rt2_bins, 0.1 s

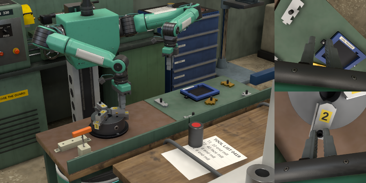R 681 -78 121, 1 0 -100, -100 -4 -1, 12. L 501 293 183, -1 0 -100, -59 81 0, 20. Camera 2175 -732 937, -82 40 -42, 45 89 -3

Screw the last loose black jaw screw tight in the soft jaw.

0 128 128 128 128 128 128 202 128 128 128 128 128 128 209
